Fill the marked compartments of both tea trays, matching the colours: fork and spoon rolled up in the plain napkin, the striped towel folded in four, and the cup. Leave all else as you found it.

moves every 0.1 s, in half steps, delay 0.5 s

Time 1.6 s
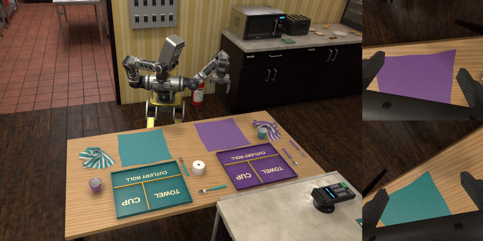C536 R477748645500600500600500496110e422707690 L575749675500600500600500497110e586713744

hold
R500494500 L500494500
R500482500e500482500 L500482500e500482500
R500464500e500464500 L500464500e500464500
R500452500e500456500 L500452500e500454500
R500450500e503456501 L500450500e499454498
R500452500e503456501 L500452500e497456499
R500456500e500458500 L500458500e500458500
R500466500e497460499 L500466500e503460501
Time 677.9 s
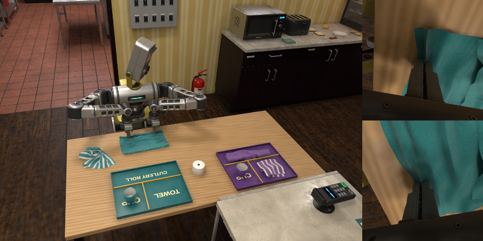C536 R426797603500600500528500404002e361728575 L467797616500600500529500404002e538738625

R507466480505500502500 L505466481505500502500
R506466478505500502500 L507466480505500502500
R506466478505500502500 L506466478505500502500
R507468475505500502500 L507468475505500502500
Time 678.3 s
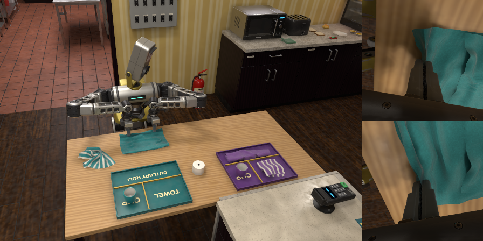C536 R427790601500600501529501404002e360726576 L467790614500600501529501404002e538735626

R508472473505500502500 L508472473505500502500
R508476470505500502500 L508476470505500502500
R509478467505500502500 L509478467505500502500
R509480467506500503500e512492500 L510480465505500502500
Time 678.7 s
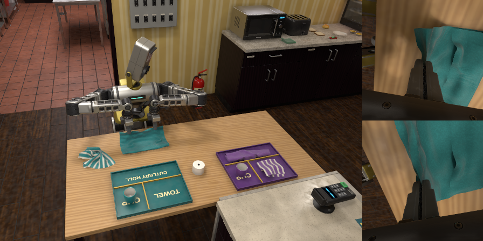C536 R429782597499600506529506404002e359724577 L468782609499600505529505404002e538733626

R509482467506500503500 L511482466507500501500
R512486464505500502500 L510486465508500502500e492494493
R512492464507500501500 L509490463508500502500
R511496462508500502500 L511494462508500502500
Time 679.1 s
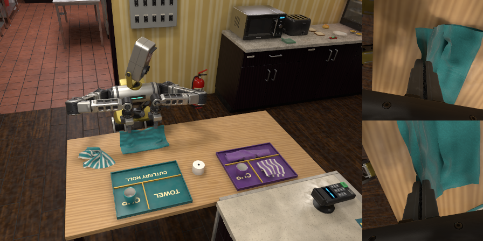C536 R430776591497599510529510405002e360724577 L470776603497599510529510405002e537732626

R511496462508500502500 L512498464508500502500
R512496464506500503500 L510498465505500502500
R509498467506500503500 L509498467505500502500e486490492
R507498475505500502500 L507498475505500502500e488484495
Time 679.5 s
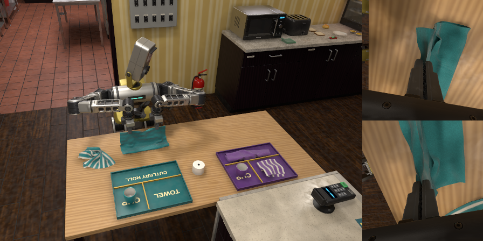C536 R433772583496599515529516406002e363723576 L472772595496599515528516405002e535731624

R505498484 L505498484e492486498
Le497492499
hold
L500500500
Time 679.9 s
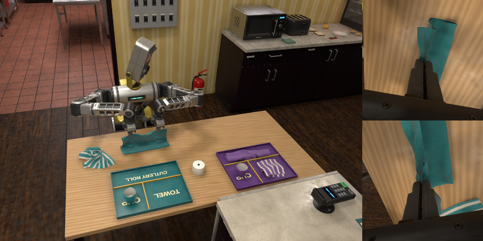C536 R435771574493597522528523407002e368725575 L475772587494597522528522407002e532731621

hold
R500502500
R502502495503500501500 L502502495503500501500
R503506489 L503504489505500502500
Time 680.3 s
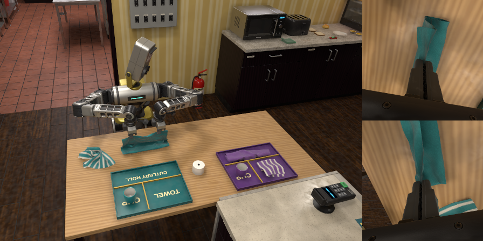C536 R436771572493597523528524407002e369725575 L476771585494597523528523407002e531729621

R506510478505500502500 L506510478505500502500
R508514470508500502500 L508514470506500503500
R509516467509502504500 L509516467509500504500
R509518467509502504500 L511518466510500501500e477504483
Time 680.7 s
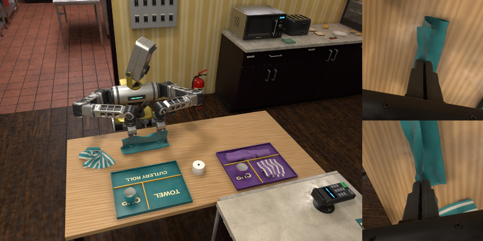C536 R436771571493597524528525407002e370725575 L476772584493597524528525407002e531729621

R510520469508500502500 L509520467508500502500e476494486
R508524470507500501500 L507522468506500503500e475496484
R509524472505500502500 L509524472505498502500e480510484
R508526473506500503500 L509526475507498501500
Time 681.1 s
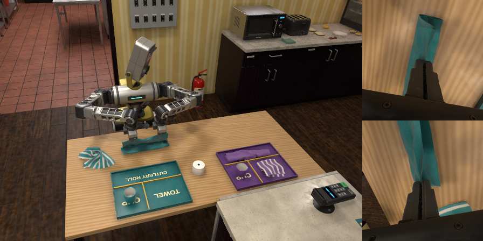C536 R438774566491595529527530409002e374728573 L478774578491595529527530409002e528732618

R507528475506500503500 L507526475505500502500
R506528478505500502500 L506526478505500502500
R506526483505500502500 L505528484505500502500
R506528485505500502500 L504528486505500502500
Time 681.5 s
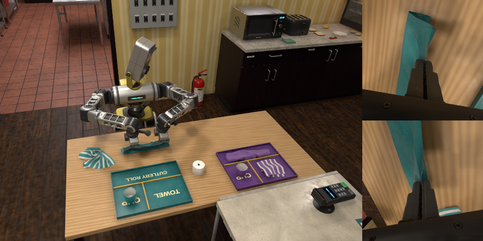C536 R440779559490593535526536411002e381732572 L480779572490593534527536411002e523732614

R504528486 L504528486505500502500
R501526490503500501500 L502526487505500502500
R502524492505500502500 L501524490
R502524492 L503524494503500501500
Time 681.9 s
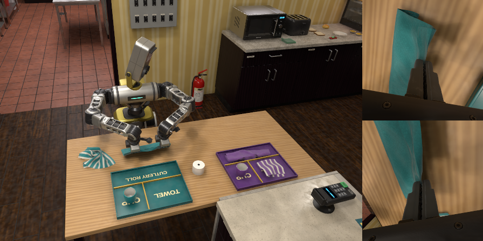C536 R441785555488591539526541412002e387736572 L481785567488591539527541413002e518737611

R502522495503500501500 L503522496503500501500
R501518497 L501520497
R500514500 L501514497
R500510500503500501500 L499508498501500502500
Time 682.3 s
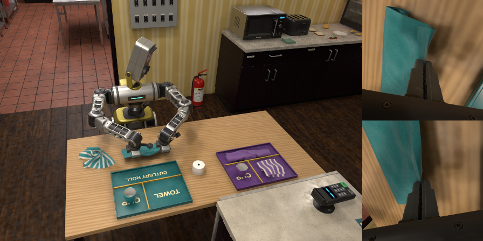C536 R442791552487590543525545414002e391740572 L482791564487590542526544414002e515741609

L500504500
L500502500
hold
hold
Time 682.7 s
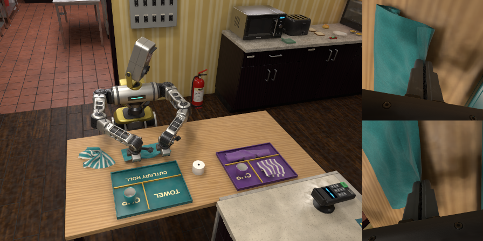C536 R442795552487589543525545414002e392742572 L482795564487589543526545415002e514743608

R500500500500500500518 L500500500502500499518
hold
hold
hold
hold
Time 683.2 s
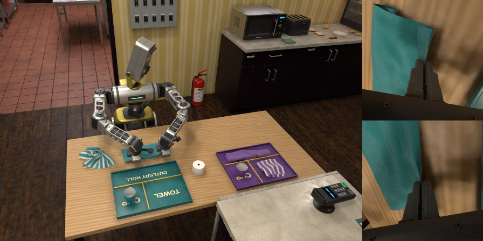C536 R442795552487589544525546415002e393743572 L482795564486589544526546415002e513744608

hold
R501496497497500499500 L499496498497500499500
R502490495 L500490496
R502482492495500498500 L502482492496500500500
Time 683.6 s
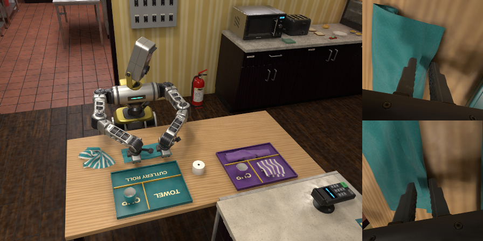C536 R442795552487589544525546415020e393743572 L482795564487589544526546415020e513744608

R504478491495498498500 L504478491493500499500
R507476496492498498500 L511472496488500500500e521476509
R512474505486500496512 L522468502486500499500e537468521
R517474522481500495500 L539466512480500502500
R523476537480500493519 L554464523473498506500
R530476545478500494500 L562460529469498506500
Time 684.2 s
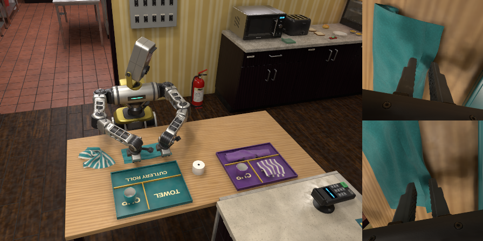C536 R443792550488590541526543414020e393741572 L482792562487590541526543414020e513742608

R530480550478500494507e478466506 L564460533469498506500
R531488551480500493500 L562466534474498507500
R532494553481500495505 L562472532478498510500
R534502552484500495500 L559480531481498511500
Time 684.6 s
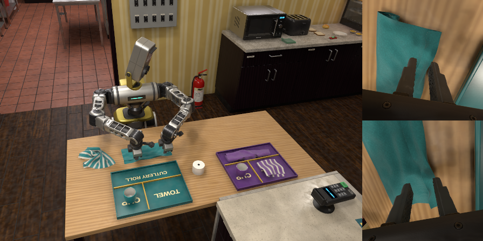C536 R445787553490595531528533410041e388736572 L488786564487595530526532409020e527736616

R534508552485500494500 L555482533484496512500e547506572
R534510552485500494500 L553484532485496511500e540506572
R531508547486500496507 L548486528487498510508e533508566
R524506535492500498500 L537490521491500508500
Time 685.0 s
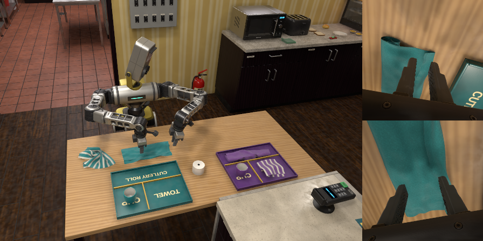C536 R452784564495599515529516406053e385729573 L502778571481598508527513404020e544734633

R514504522495500498500 L524494514494500506500
R506504510 L511498508
hold
hold
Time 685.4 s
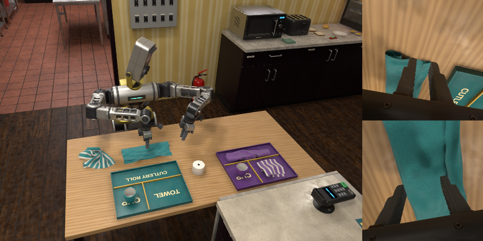C536 R459785575499600503529504404060e389727574 L514774578474596495528503404020e553736649

hold
hold
hold
R500504500
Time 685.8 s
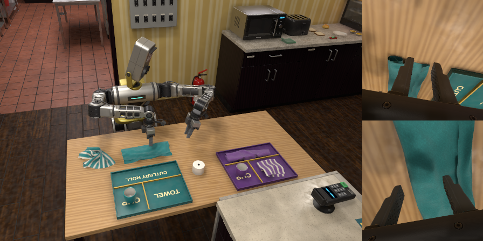C536 R462786580500600500529500404060e391726575 L519773581470595491528500404028e555737653

R500512500
R503522501
R503528501499500498500
R501530502
R500530500502502499500
R502526499
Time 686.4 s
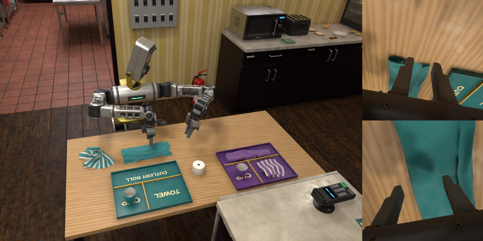C536 R462788579500600500529500404060e391727575 L519773581470595491528500404028e555737653

R502520499500500500500
R500516500
R500514500
R500510500
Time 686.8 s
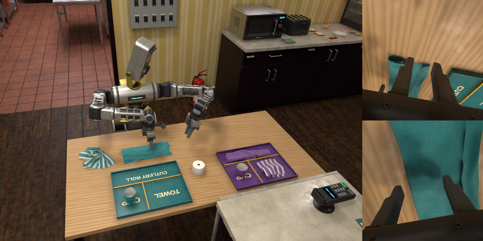C536 R463794580500600500528500404060e391730574 L519773581470595491528500404028e555737653

R500506500
hold
hold
hold
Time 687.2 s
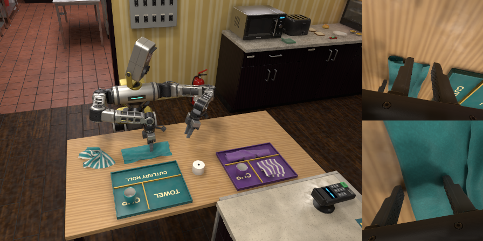C536 R463797580500600500529500404060e391732573 L519773581470595491528500404028e555737653

R500500500500500500497
hold
R500500500500500500497
hold
R500500500500500500497
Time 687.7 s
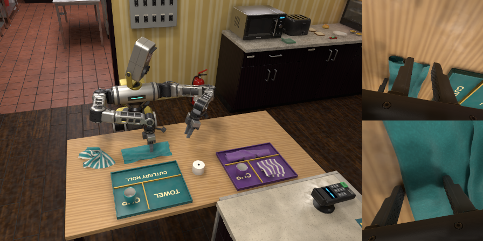C536 R463798580500600500529500404060e392732573 L519773581470595491528500404028e555737653

hold
R500500500500500500497
hold
R500500500500500500497
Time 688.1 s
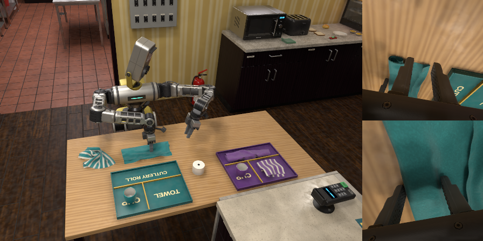C536 R463798580500600500529500404054e391732573 L519773581470595491528500404028e555737653

hold
hold
hold
R500500500500500500497
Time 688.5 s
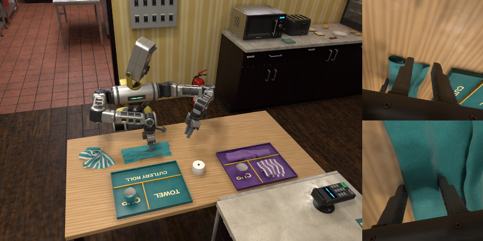C536 R463798580500600500529500404048e391732573 L519773581470595491528500404028e555737653

R500500500500500500508
R500500500500500500497
hold
hold
hold
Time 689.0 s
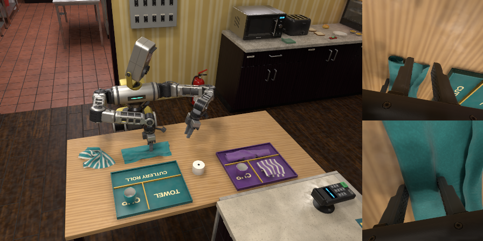C536 R463798580500600500529500404042e392732573 L519773581470595491528500404028e555737653

R500500500500500500497
R500500500500500500508
R500500500500500500497
hold
hold
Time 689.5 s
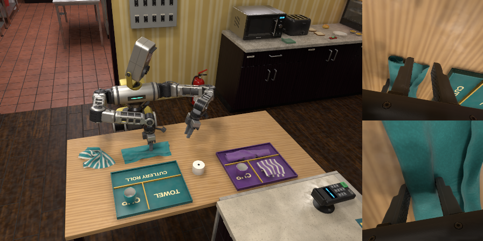C536 R463798580500600500529500404039e392732573 L519773581470595491528500404028e555737653

hold
R500500500500500500497
hold
R500500500500500500497
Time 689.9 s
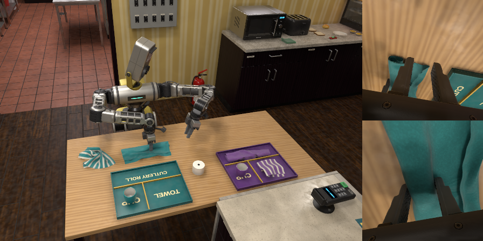C536 R463798580500600500529500404033e392732573 L519773581470595491528500404028e555737653

hold
R500500500500500500497
hold
hold
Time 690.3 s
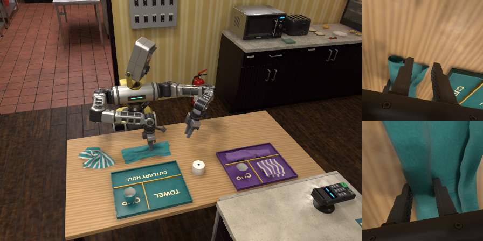C536 R463798580500600500529500404030e392732573 L519773581470595491528500404028e555737653

hold
R500500500500500500497
R500500500500500500496
hold
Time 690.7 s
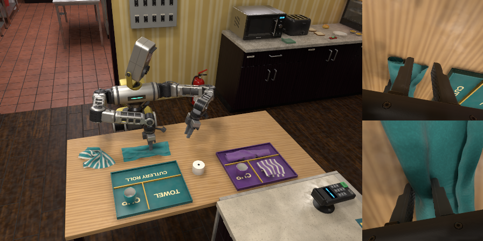C536 R463798580500600500529500404025e392732573 L519773581470595491528500404028e555737653

hold
hold
hold
hold
hold
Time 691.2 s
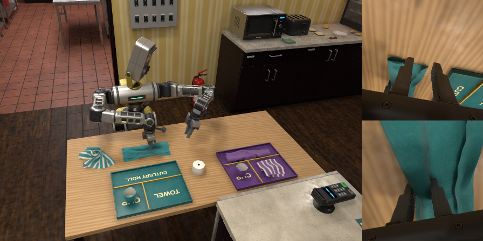C536 R463798580500600500529500404023e391732573 L519773581470595491528500404028e555737653

hold
hold
hold
hold
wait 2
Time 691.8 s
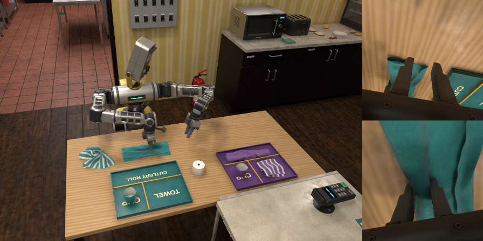C536 R463798580500600500529500404023e391732573 L519773581470595491528500404028e555737653

hold
hold
hold
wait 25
R500496500
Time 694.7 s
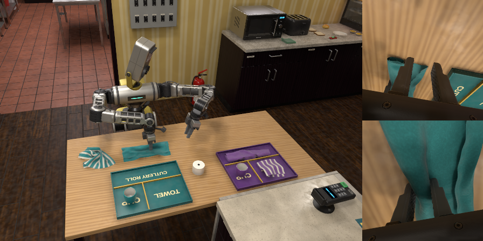C536 R463798580500600500529500404023e391732573 L519773581470595491528500404028e555737653

R500492500
R499484498
R499476498
R499470494497500499500
R499468489495500498500
R499464482492500498500
R499458478489500497500
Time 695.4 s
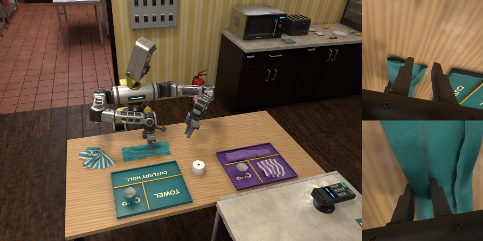C536 R463796579500600500529500404023e391731573 L519773581470595491528500404028e555737653

R501458477487500498500
R501460477487500498500
R499470482492500498500
R498482488495500498500e494482506
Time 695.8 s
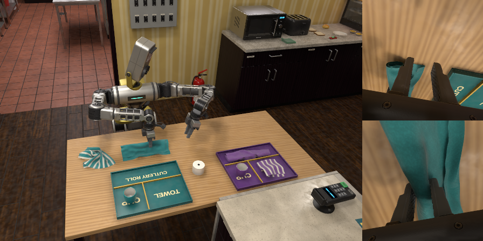C536 R462788576502600495529495404023e390728574 L519773581470595491528500404028e555737653

R500492496
hold
R500500500
hold
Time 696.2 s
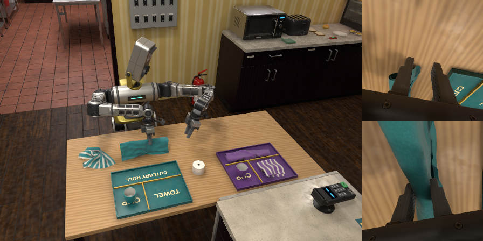C536 R462781572504599488528487405023e388723575 L519773581470595491528500404028e555737653

hold
hold
hold
hold
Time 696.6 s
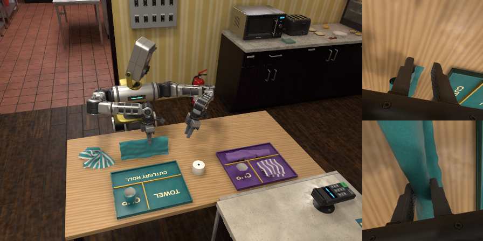C536 R462780572504599487528486405023e388722576 L519773581470595491528500404028e555737653

hold
hold
hold
hold
hold
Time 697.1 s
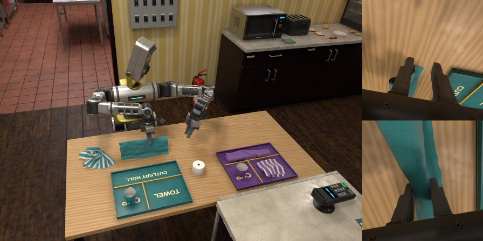C536 R462780572504599487528487405023e388722576 L519773581470595491528500404028e555737653

hold
hold
hold
hold
hold
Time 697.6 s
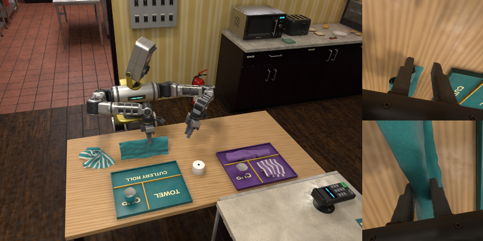C536 R462780572504599487528487405023e388722576 L519773581470595491528500404028e555737653

hold
hold
hold
hold
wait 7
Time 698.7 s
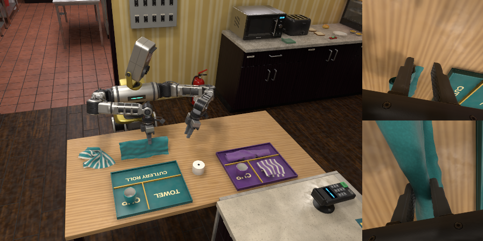C536 R462780572504599487528487405023e388722576 L519773581470595491528500404028e555737653

hold
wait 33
R501494497497500499500 L503500501497498499500
R501488493 L504498503
R499478487496500497500 L505494504496498500500
